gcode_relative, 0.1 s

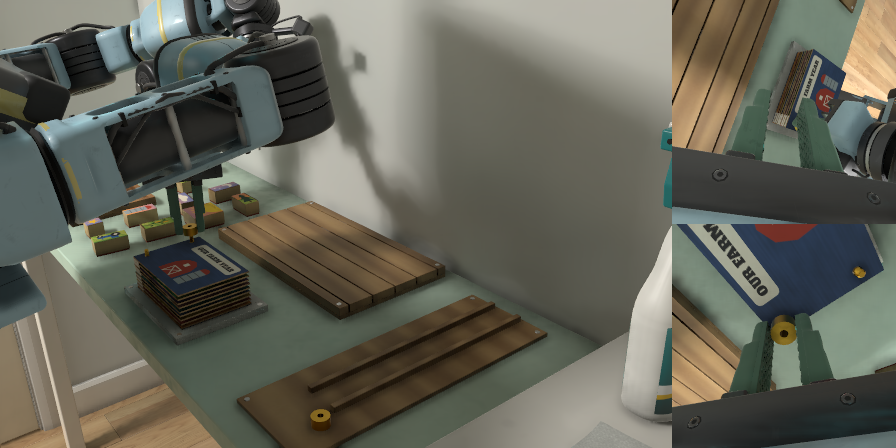R 413 79 870, 1 0 -100, -93 38 0, 20. L 550 80 993, -31 -55 -77, -87 -16 47, 24. Base. Camera 40 -853 1278, 52 76 -39, 81 -58 -5

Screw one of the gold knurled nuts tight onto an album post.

T1 G91 G1 X-0.1 Y0.1 Z-2.7 A0.0 B0.0 C0.0 S16.0
